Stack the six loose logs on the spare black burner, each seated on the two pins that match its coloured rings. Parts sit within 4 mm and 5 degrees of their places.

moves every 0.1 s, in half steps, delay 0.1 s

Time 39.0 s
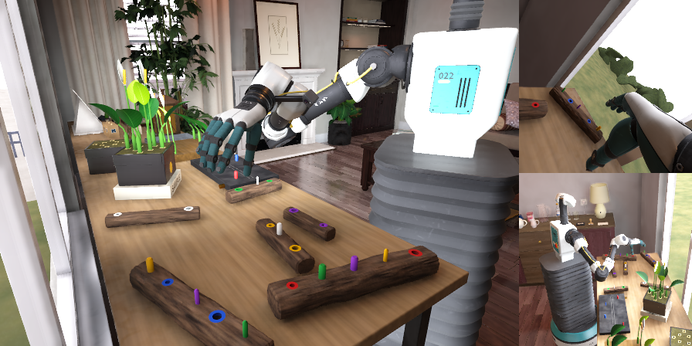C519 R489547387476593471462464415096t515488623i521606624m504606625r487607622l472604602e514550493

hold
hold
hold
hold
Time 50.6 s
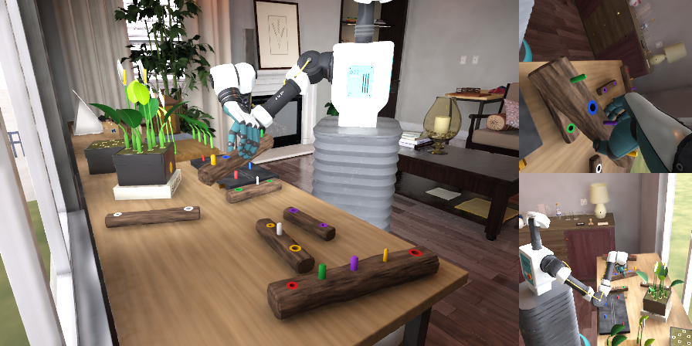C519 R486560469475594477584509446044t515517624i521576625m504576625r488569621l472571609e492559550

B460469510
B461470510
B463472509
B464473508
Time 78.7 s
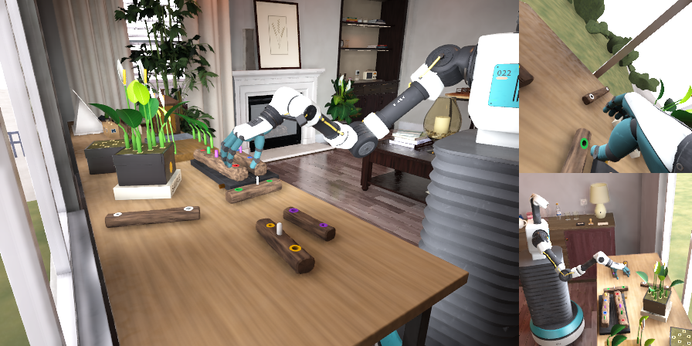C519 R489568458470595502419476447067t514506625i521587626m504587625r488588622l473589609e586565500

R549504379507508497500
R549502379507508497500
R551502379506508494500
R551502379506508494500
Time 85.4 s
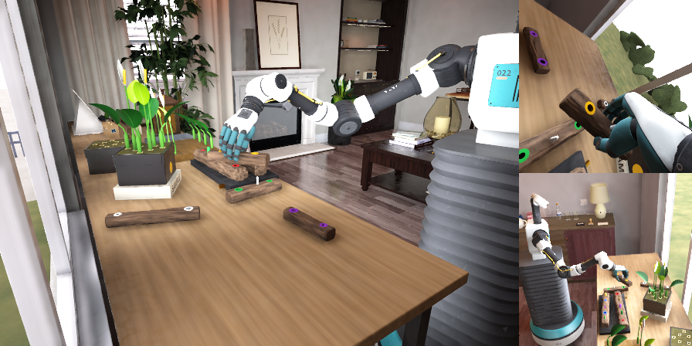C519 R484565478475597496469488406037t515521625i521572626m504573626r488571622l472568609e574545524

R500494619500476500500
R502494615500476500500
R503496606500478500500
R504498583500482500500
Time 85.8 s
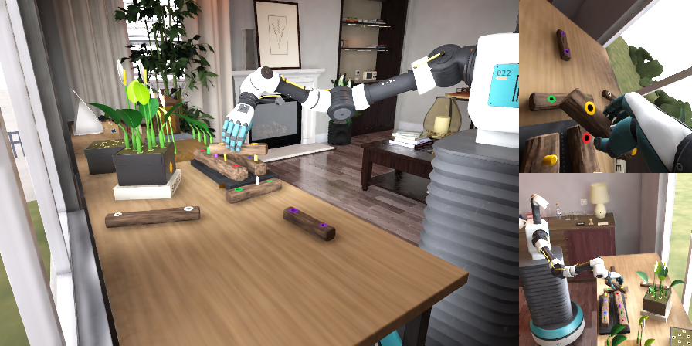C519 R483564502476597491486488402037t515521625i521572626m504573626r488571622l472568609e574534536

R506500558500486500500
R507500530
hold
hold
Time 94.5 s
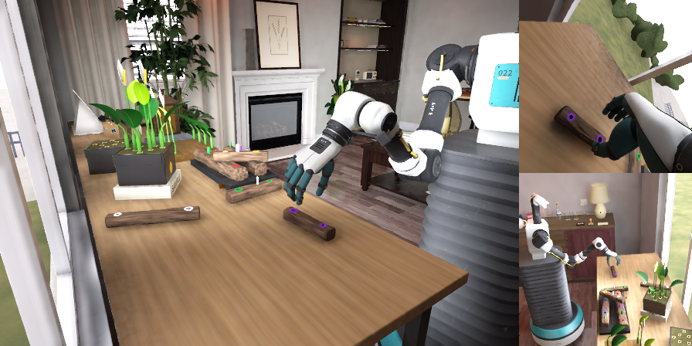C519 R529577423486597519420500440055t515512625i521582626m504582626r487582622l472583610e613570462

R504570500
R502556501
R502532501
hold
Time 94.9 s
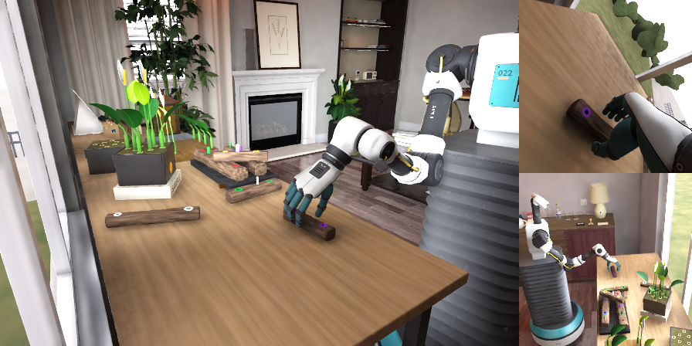C519 R529591423485597520420500440055t515512625i521582626m504582626r487582622l472583610e617574466

hold
hold
R503496499
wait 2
Rt500512500i500488500m500488500r500488500l500490500
hold
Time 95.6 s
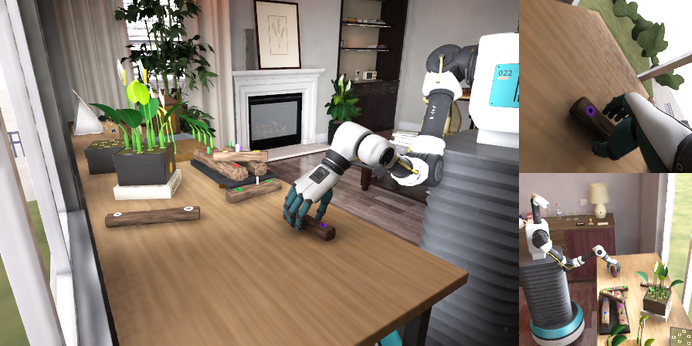C519 R529593423485597520420500440055t515512625i521582626m504582626r487582622l472583610e617575466

Rt500512500i500488500m500487500r500488500l500491499
Rt500512500i500491500m500489500r500489500l500490499
Rt500502499i500498499m500499499r500494500
Rt501511497i500495498m500499498r501498499
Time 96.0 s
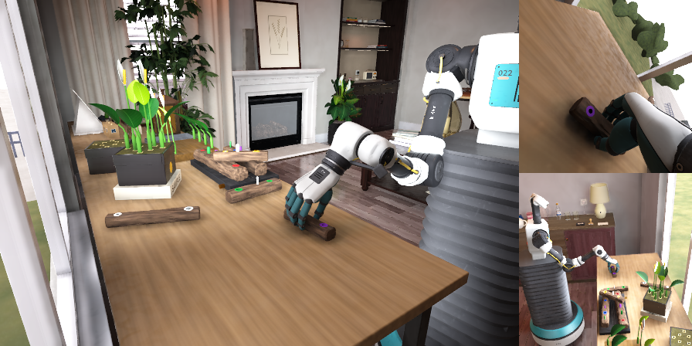C519 R529593423485597520420500440033t515522626i521569626m504569626r487568622l472571609e617575466

Rt501521493i500492497m501498497r501497499
Rt501526492i500489497m501495498
Rt500523493i500488497r500497499
Ri500486496m500493498r500496499
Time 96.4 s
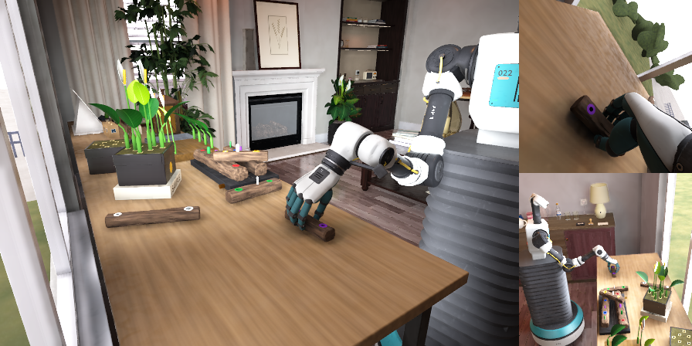C519 R529593423485597520420500440031t517524624i521570625m504569625r487568622l472566609e617575466

hold
hold
R503476499
R502452501500498500500
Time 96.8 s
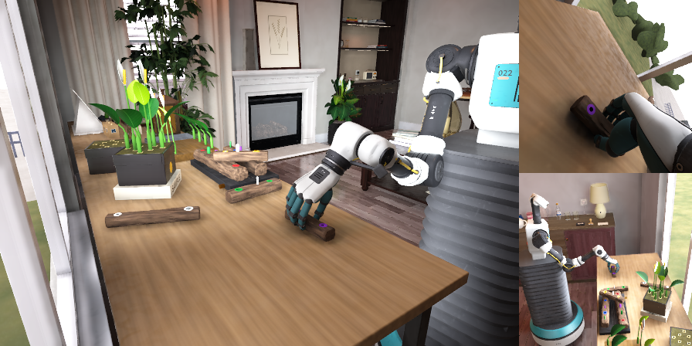C519 R529593423485597520420500440031t516523624i521569625m504569625r487567622l472566609e617575466

R496422510500486500500
R490410522500472500500
R484408533500458500500
R484420537501450498500
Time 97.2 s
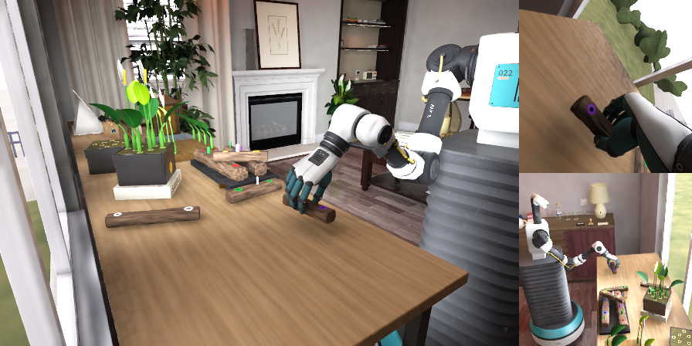C519 R528580425483597518426500433031t516523624i521569625m504569625r487567622l472566609e612573466

R484426537501448498500t499523493i499487497
R484430537501448498500
R485434538500446500500
R485436538500446500500
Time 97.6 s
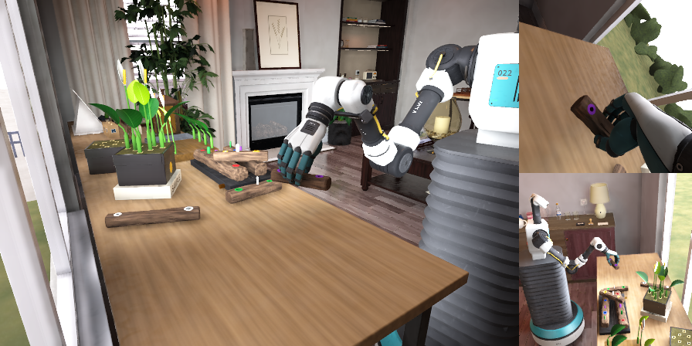C519 R524565432478597512454501411031t516524624i521569625m504569625r487567622l472566609e596568477

R487440539500448500500
R489444536499452497500
R492456528499462497500t498523494r501495498
R494466520498472499500
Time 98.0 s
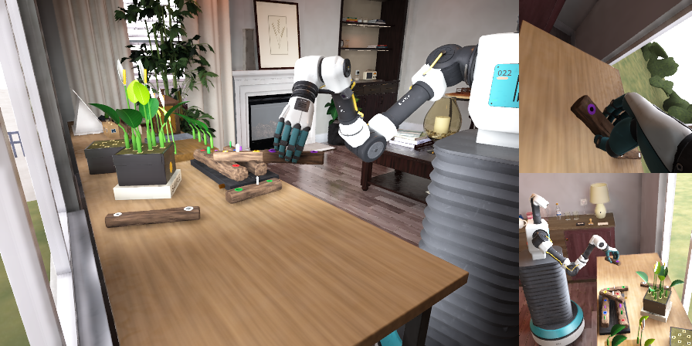C519 R521554440475597504488501401031t516524624i521569625m504569625r487567622l472566609e582559493

R496480510500484500500
R500488504500492500500r500496499
hold
hold
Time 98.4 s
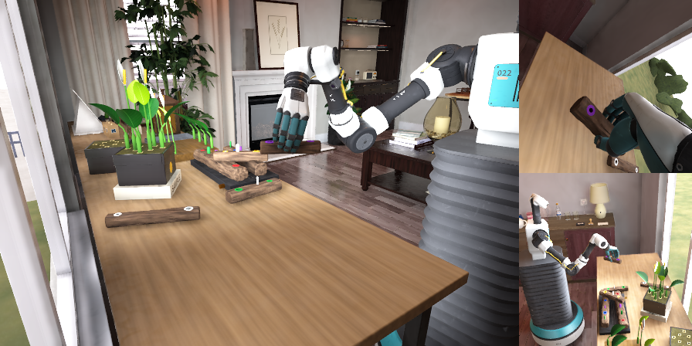C519 R519550442476597501502501400031t515523625i521569625m504569625r487567622l472566609e578554497

hold
B500499500
B499496501
B497492502
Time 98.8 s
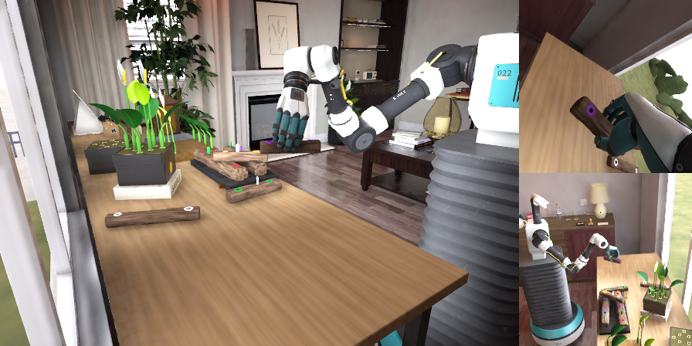C519 R519550443476597500503501400031t515523625i521569625m504569625r487567622l472566609e577554497

B495487503
B494482504
B492478505
B491474505
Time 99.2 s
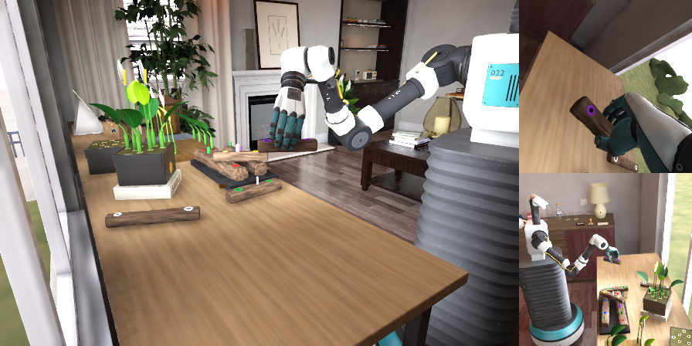C519 R517550448476597500504501400031t515523625i521569625m504569625r487567622l472566609e574554504

B490471506
B488466507
B487463508
B486460508
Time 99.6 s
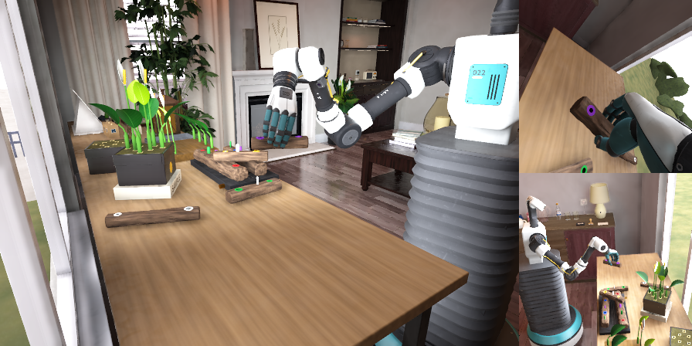C519 R513550456476597500505501400031t515523625i521569625m504569625r487567622l472566609e570554512

B485458509
B484455510
B484453510
B484451510
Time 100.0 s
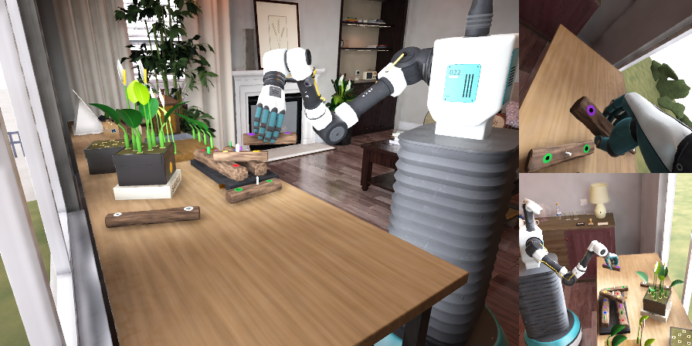C519 R506550471476597499508501400031t515523625i521569625m504569625r487567622l472566609e560554529

B483450511
B482449511
B482449511
B483449511
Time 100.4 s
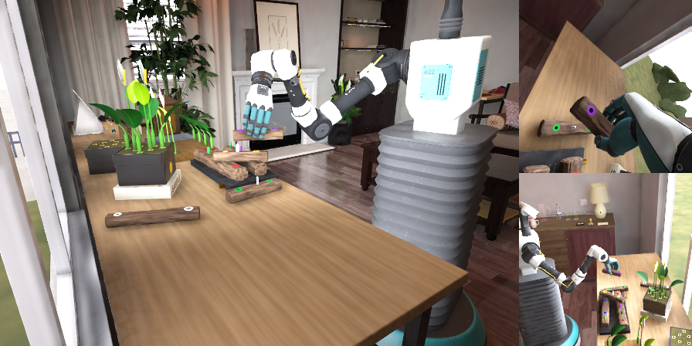C519 R498550484476597498511501401031t515523625i521569625m504569625r487567622l472566609e553554542

B483450511
B483450510
B483451510
B484453510
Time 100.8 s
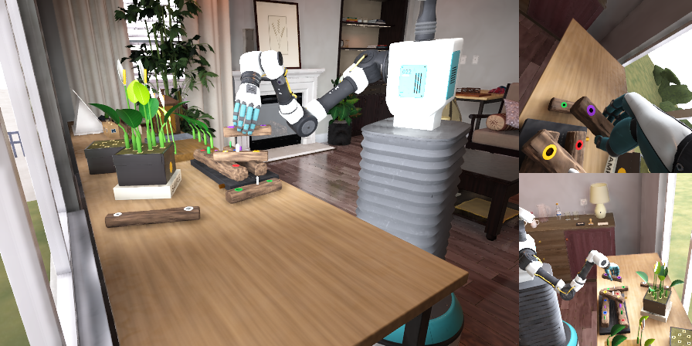C519 R490550499476597498514501401031t515523625i521569625m504569625r487567622l472566609e543554558

B485455510
B486458509
B486460509
Rt500524493m500495499 B487463508
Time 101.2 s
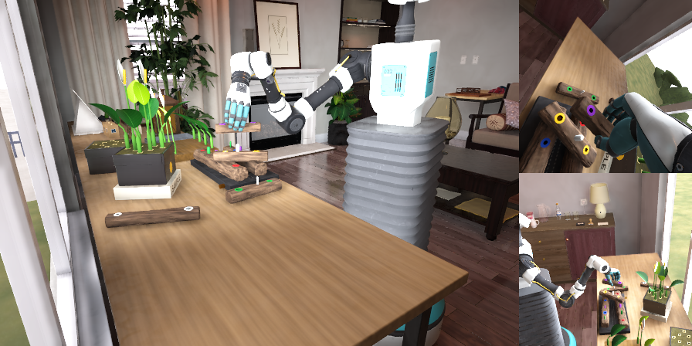C519 R482550512476597497517501401031t515523625i521569625m504569625r487567622l472566609e533554573

B488467507
B490471506
B491474506
B493478505
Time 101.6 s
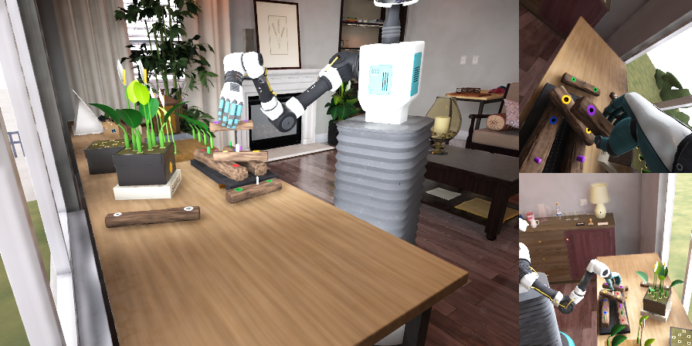C519 R476550521476597496519501402031t515523624i521569625m504569625r487568622l472566609e526554583

B494482504
B495487502
B497492502
B498496501
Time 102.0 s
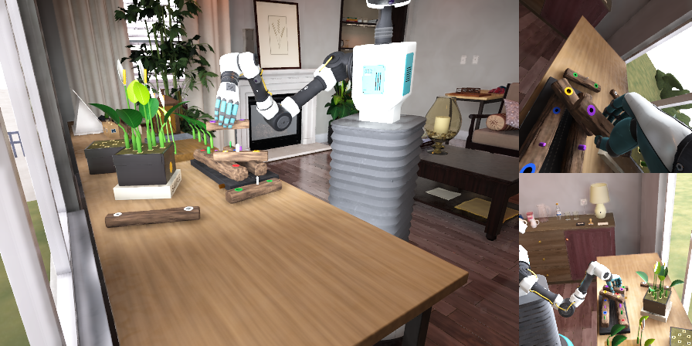C519 R473550526476597496520501402031t515523624i521569625m504569625r487568622l472566609e521554589

hold
hold
hold
hold
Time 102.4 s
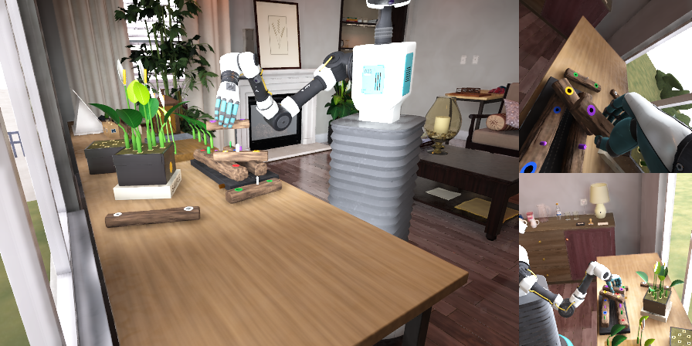C519 R473550526476597496520501402031t515523624i521569625m504569625r487568622l472566609e521554590

R500506507499494502500
R500516514499484502500
R499530523496474502500
R498538529494468501500
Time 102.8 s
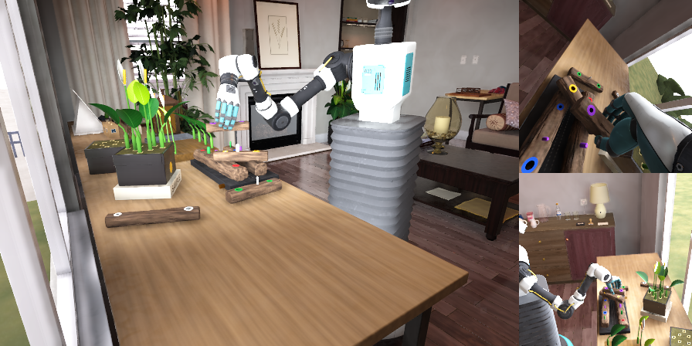C519 R473552528475597494527501404031t515523624i521569625m504569625r487568622l472566609e520555593

R497546534494464501500
R499546535494464501500
R500542531497472501500
R500532522500482500500
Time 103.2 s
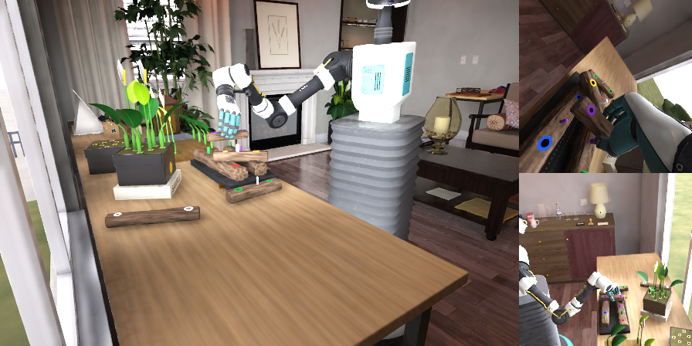C519 R472562534477596485549498413031t515523624i521569625m504569625r487568622l472566609e519554607

R502516511500490500500
hold
hold
hold
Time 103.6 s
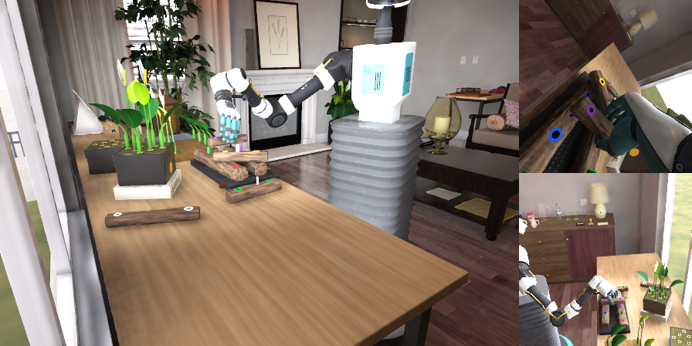C519 R472566536478596483554498416031t515523624i521569625m504569625r487568622l472566609e519554611

hold
R503498499
R504504498
R504508498503498499500
R504508500
R504506500
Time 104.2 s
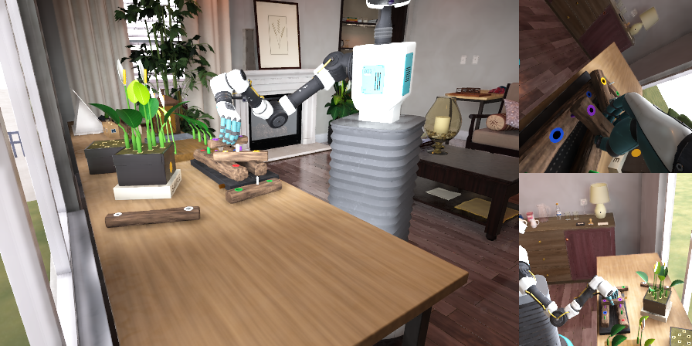C519 R472567536479596484555498417031t515523624i521569625m504569625r487568622l472566609e519555610

R504508500
R503508499
R503510499
R503508499
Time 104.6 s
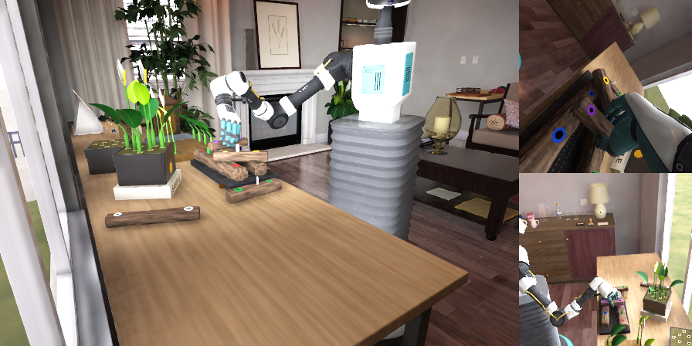C519 R472570536479596484555498417031t515523624i521569625m504569625r487568622l472566609e520556610

R502508501
R502508501
R503508502
R504508500
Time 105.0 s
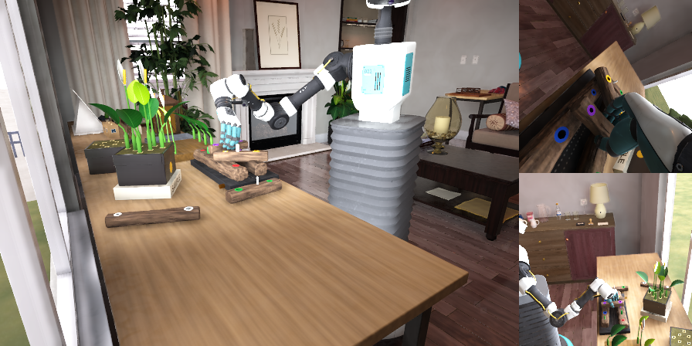C519 R472572536479596484555498417031t515523624i521569625m504569625r487568622l472566609e520557610

R503508499
R503508499
R502508501
R502508501
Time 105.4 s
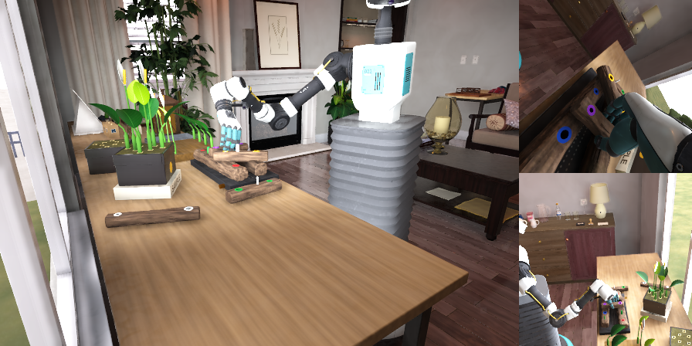C519 R472575536479596484555498417031t515523624i521569625m504569625r487568622l472566609e521558610

R503506499
hold
R504500500
hold
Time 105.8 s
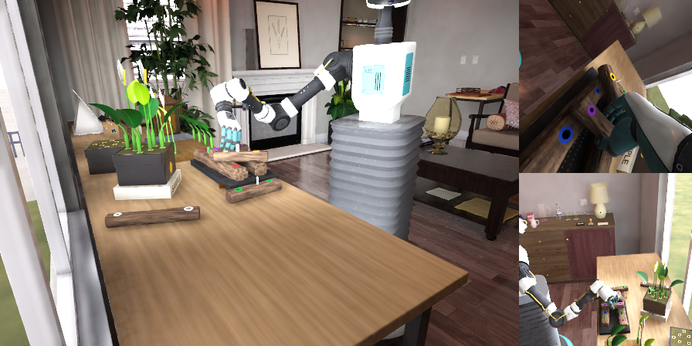C519 R472576536479596484555498417031t515523624i521569625m504569626r487568622l472566609e522558610

hold
Rt500518495i500490497
R502498501t500507498i500496499m500498499r500498499
Rt500499500i500501500m500501500r500501500l500501500
R502494501t500497500i500503500m500503500r500503500l500503500
R502490501t500496500i500505500m500505500r500505500l500506500
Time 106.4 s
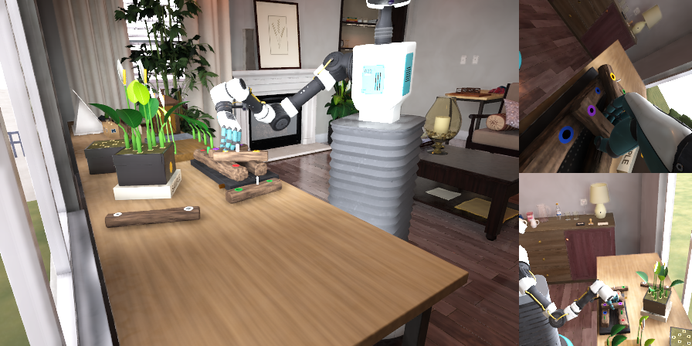C519 R472576536479596484555498417035t515521624i521570625m504570625r487569622l472567609e521558610

R503486499t500494500i500508500m500507500r500509500l500512500
R503476499t500496500i500505500
R504466500t500499500r501504500
R503464502
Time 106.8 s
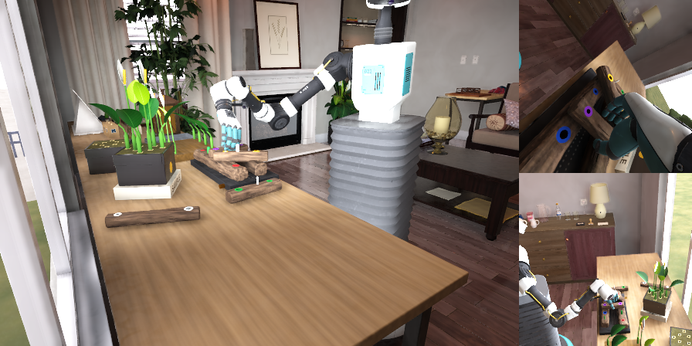C519 R472573536479596484555498417046t515516624i521577625m503577625r487577622l472578609e521557610

R503472499
R503484499
R503492499
Rm501499500
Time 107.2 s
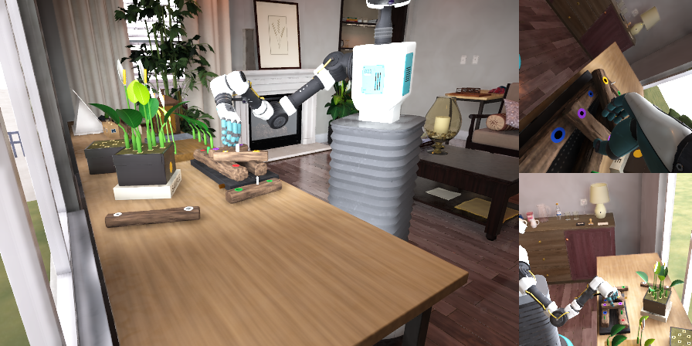C519 R472569536479596484555498417045t515517624i521577625m503577625r488577622l472579609e519555610

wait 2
R506480490499500502500t500498500i500502500m500503500r500502500l500503500
R511462476498500503500
R520442451497498505500t500498500
R525434431497496505500
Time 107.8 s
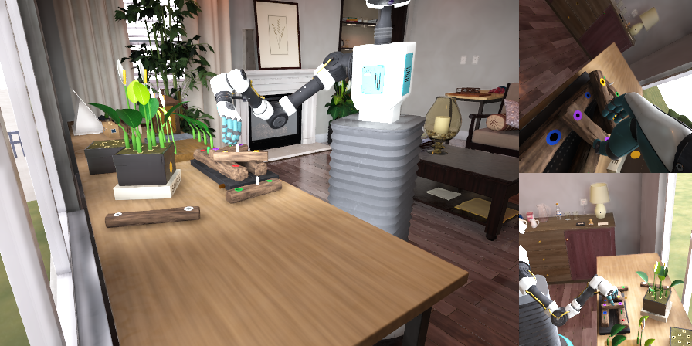C519 R473566534478596483555498417048t515516624i521578625m504579626r488579622l472581609e519555607

R534442406497494505500
R541460391
R550486380502496504500
R554508382504498505500
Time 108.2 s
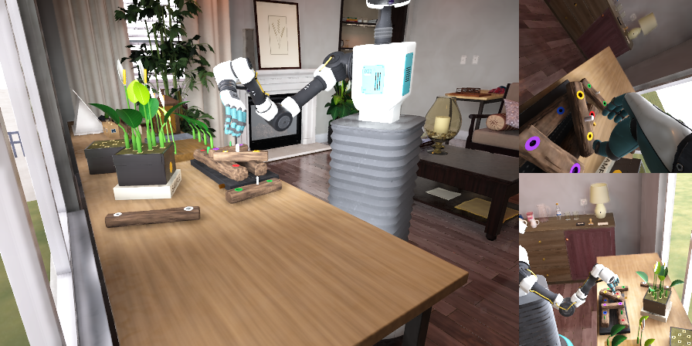C519 R478555516476595481558498418049t515515624i521579625m504580626r488579622l472581609e522554584

R557530385506500506500
R557544392505502508500
R557552403506502509500
R550554418506502509500
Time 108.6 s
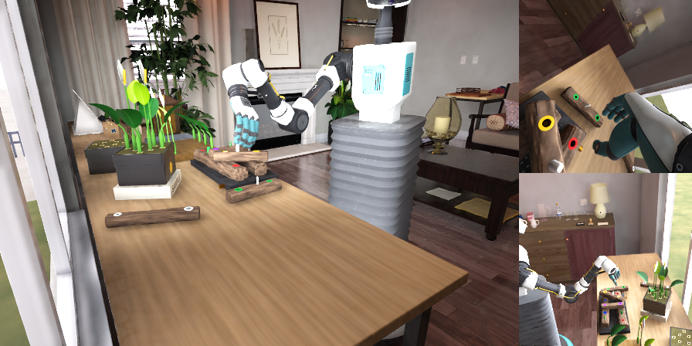C519 R488561492473595484558503419049t515515624i521579625m504580626r488579622l472581609e537553560

R540544438
R527534458501500506500
R515520481
R507510493
